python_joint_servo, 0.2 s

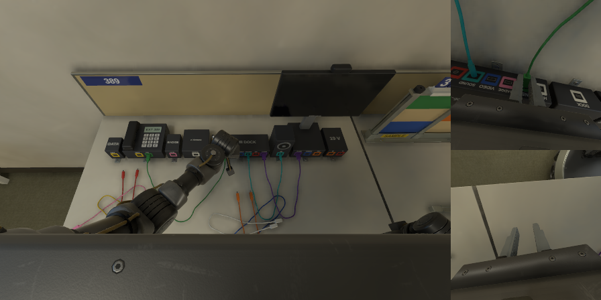R joints 3 -7 76 107 -24 -101 -63, 198 -530 75, 0 0 -100, -17 99 0, 30. L joints 23 -8 -40 62 6 -73 35, 536 2 42, 27 0 -96, -1 100 0, 13. Torso joints 900. Base. Head 0 60. Camera 118 0 829, 50 0 -87, 0 -100 0
right.servo_j([0.052, -0.127, 1.330, 1.864, -0.416, -1.771, -1.092])
right.gripper.move(0.030)
left.servo_j([0.396, -0.147, -0.698, 1.078, 0.112, -1.266, 0.613])
left.gripper.move(0.013)
torso.move(0.900)
base.move(0.000, 0.000, 0.000)
head.move(0.001, 1.046)

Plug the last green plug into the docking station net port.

right.servo_j([0.052, -0.127, 1.331, 1.864, -0.416, -1.771, -1.092])
left.servo_j([0.393, -0.145, -0.703, 1.086, 0.114, -1.272, 0.614])
left.gripper.move(0.028)
head.move(0.000, 1.044)
